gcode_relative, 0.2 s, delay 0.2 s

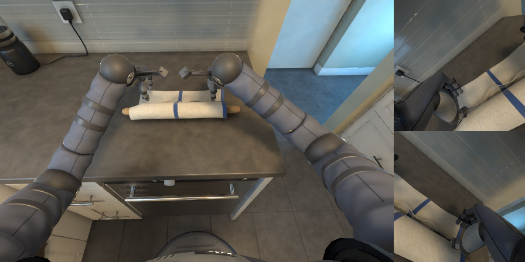R 615 -84 987, 10 -1 -99, 99 -3 10, 33, tips 15 20 124, 21 68 125, 4 68 125, -13 68 122, -28 70 109. L 622 146 989, 11 0 -99, -99 3 -11, 32, tips 15 -21 124, 21 -68 125, 4 -68 125, -12 -68 122, -27 -71 109. Base. Camera 124 -3 1437, 58 -3 -81, -5 -100 0

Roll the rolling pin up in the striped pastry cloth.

T1 G91 G1 X-16.2 Y-15.3 Z14.6 A-0.2 B-3.3 C0.0 S52.2
T1 M100 (thumb) 0.0 1.0 0.0
T1 M100 (ring) 0.0 1.5 0.1
T1 M100 (little) 0.2 1.0 0.2
T2 G91 G1 X-20.1 Y-13.6 Z12.8 A-0.2 B-3.0 C0.0 S27.0
